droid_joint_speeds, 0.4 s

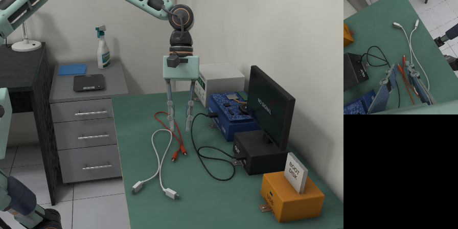R joints -34 55 -58 88 26 62 85, 552 -112 95, -12 -36 -93, -95 31 0, 27. Torso joints 363. Base. Camera 272 -929 587, 26 84 -47, 96 -30 1

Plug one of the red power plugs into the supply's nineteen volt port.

[0.10, 0.13, 0.00, -0.02, 0.12, 0.08, 0.30, 0.81, 0.000, 0.000, 0.000, 0.000]
